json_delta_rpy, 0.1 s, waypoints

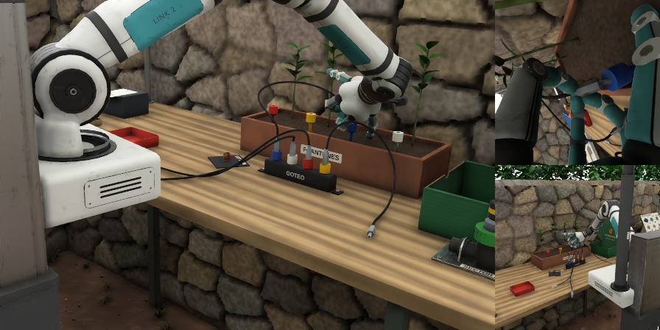R 774 0 159, 40 77 -49, -89 20 -41, 5, tips 0 -13 133, 89 -29 146, 7 10 132, -4 6 133, -96 -31 142. Base. Camera -331 -832 476, 65 69 -33, 73 -68 4

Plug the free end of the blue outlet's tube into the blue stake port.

{"arm": {"position": {"x": 0.9, "y": -12.5, "z": 4.3}, "rotation": {"roll": -0.3, "pitch": 0.4, "yaw": -0.1}, "grip": 0.00, "thumb": {"thumb_x": 0.0, "thumb_y": 8.5, "thumb_z": -6.0}, "index": {"index_x": -0.3, "index_y": 0.1, "index_z": 0.0}, "middle": {"middle_x": -4.2, "middle_y": -6.4, "middle_z": -5.0}, "ring": {"ring_x": 4.9, "ring_y": -6.5, "ring_z": -6.0}, "little": {"little_x": 0.3, "little_y": 0.0, "little_z": 0.2}}, "base": {"forward": -0.5, "left": 0.2, "turn_left": 0.0}}
